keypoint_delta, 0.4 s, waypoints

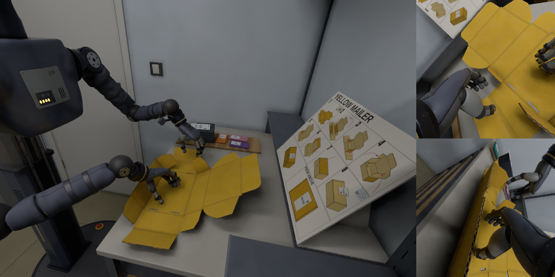R -135 546 574, 49 86 -15, 34 -4 94, 75, tips 14 2 124, 21 92 125, 4 92 125, -12 92 122, -28 94 107. L -57 482 772, 2 100 -1, -93 2 38, 50, tips 15 -14 124, 21 -79 125, 4 -79 125, -12 -80 122, -27 -82 109. Base. Camera 564, 2 47 88, 100 -4 0

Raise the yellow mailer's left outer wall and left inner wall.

R501510497500502506497501498t508501501i500499501m500500501r500500500l500500501 L442490581567513468556456422t500506500i500494500m500494500r500494500l500495500 B500500500
